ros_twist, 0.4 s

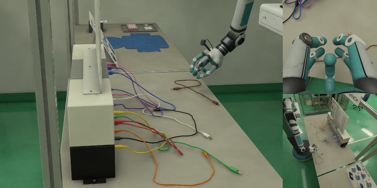R 267 -533 102, 74 12 -66, -43 -66 -61, 28, tips 0 -25 147, 23 -7 147, 12 16 147, 13 -17 93, -19 -6 146. Base. Camera 769 1343 716, -12 -93 -35, -99 13 0

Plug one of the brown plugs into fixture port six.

twist: {linear: {x: 0.001, y: 0.000, z: 0.000}, angular: {x: 0.00, y: 0.00, z: 0.00}}
gripper: {position: 0.028}
thumb: {thumb_x: 0.000, thumb_y: 0.000, thumb_z: 0.000}
index: {index_x: 0.000, index_y: 0.000, index_z: 0.000}
middle: {middle_x: 0.000, middle_y: 0.000, middle_z: 0.000}
ring: {ring_x: 0.000, ring_y: 0.000, ring_z: 0.000}
little: {little_x: 0.000, little_y: 0.000, little_z: 0.000}
cmd_vel: {linear: {x: 0.063, y: -0.162}, angular: {z: -0.004}}
